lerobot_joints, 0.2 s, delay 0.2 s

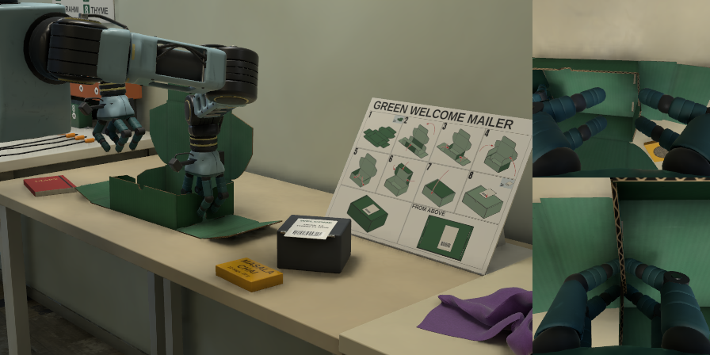R joints 79 22 -104 88 80 -71 -24, 460 -55 31, 0 0 -100, -4 100 0, 0, tips 18 -4 129, 19 10 127, -19 7 128, -19 -7 128. L joints 82 59 -93 124 84 -78 -22, 388 164 133, 1 -12 -99, -4 99 -12, 31, tips 18 24 109, 19 -23 110, -19 -24 111, -19 23 110. Torso joints 721. Base. Camera -624 -1462 524, 65 72 -23, 74 -67 -1
{"right_j1.pos": 79.4, "right_j2.pos": 22.0, "right_j3.pos": -104.5, "right_j4.pos": 87.9, "right_j5.pos": 80.2, "right_j6.pos": -71.2, "right_j7.pos": -23.7, "right_grip.pos": 0, "right_thumb_x.pos": 17.8, "right_thumb_y.pos": -3.9, "right_thumb_z.pos": 129.2, "right_index_x.pos": 18.6, "right_index_y.pos": 9.5, "right_index_z.pos": 127.5, "right_middle_x.pos": -18.6, "right_middle_y.pos": 7.2, "right_middle_z.pos": 128.5, "right_ring_x.pos": -18.6, "right_ring_y.pos": -6.9, "right_ring_z.pos": 127.8, "left_j1.pos": 82.4, "left_j2.pos": 58.6, "left_j3.pos": -92.8, "left_j4.pos": 123.9, "left_j5.pos": 83.9, "left_j6.pos": -77.8, "left_j7.pos": -22.3, "left_grip.pos": 27, "left_thumb_x.pos": 18.5, "left_thumb_y.pos": 23.9, "left_thumb_z.pos": 109.5, "left_index_x.pos": 18.6, "left_index_y.pos": -23.0, "left_index_z.pos": 110.2, "left_middle_x.pos": -18.6, "left_middle_y.pos": -23.7, "left_middle_z.pos": 110.8, "left_ring_x.pos": -18.6, "left_ring_y.pos": 23.3, "left_ring_z.pos": 110.1, "t1.pos": 720.6, "forward.pos": 0.0, "left.pos": 0.0, "turn_left.pos": 0.0}

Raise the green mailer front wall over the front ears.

{"right_j1.pos": 78.9, "right_j2.pos": 21.7, "right_j3.pos": -104.8, "right_j4.pos": 87.1, "right_j5.pos": 80.1, "right_j6.pos": -70.8, "right_j7.pos": -24.1, "right_grip.pos": 0, "right_thumb_x.pos": 18.1, "right_thumb_y.pos": 6.9, "right_thumb_z.pos": 123.8, "right_index_x.pos": 18.6, "right_index_y.pos": -3.7, "right_index_z.pos": 122.4, "right_middle_x.pos": -18.6, "right_middle_y.pos": -1.9, "right_middle_z.pos": 124.3, "right_ring_x.pos": -18.6, "right_ring_y.pos": 2.6, "right_ring_z.pos": 123.6, "left_j1.pos": 76.2, "left_j2.pos": 77.2, "left_j3.pos": -89.5, "left_j4.pos": 110.9, "left_j5.pos": 99.7, "left_j6.pos": -67.7, "left_j7.pos": -58.0, "left_grip.pos": 33, "left_thumb_x.pos": 18.4, "left_thumb_y.pos": 26.3, "left_thumb_z.pos": 110.4, "left_index_x.pos": 18.6, "left_index_y.pos": -26.6, "left_index_z.pos": 110.9, "left_middle_x.pos": -18.6, "left_middle_y.pos": -26.5, "left_middle_z.pos": 110.5, "left_ring_x.pos": -18.6, "left_ring_y.pos": 26.0, "left_ring_z.pos": 110.9, "t1.pos": 720.2, "forward.pos": 0.0, "left.pos": -0.2, "turn_left.pos": 0.0}
